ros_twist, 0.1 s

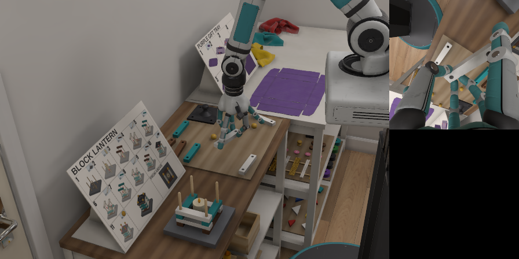R 446 0 166, 0 -1 -100, 83 -56 0, 21, tips 0 -19 146, 101 -33 139, 10 15 147, -10 15 146, -102 -33 138. Base. Camera 230 1394 1074, 21 -82 -54, -98 -22 -5

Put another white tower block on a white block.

twist: {linear: {x: 0.011, y: 0.139, z: 0.026}, angular: {x: 0.01, y: -0.02, z: -0.74}}
gripper: {position: 0.006}
thumb: {thumb_x: 0.000, thumb_y: 0.000, thumb_z: 0.000}
index: {index_x: 0.000, index_y: 0.000, index_z: 0.000}
middle: {middle_x: 0.000, middle_y: 0.000, middle_z: 0.000}
ring: {ring_x: 0.000, ring_y: 0.000, ring_z: 0.000}
little: {little_x: 0.000, little_y: 0.000, little_z: 0.000}
cmd_vel: {linear: {x: 0.000, y: 0.000}, angular: {z: 0.00}}
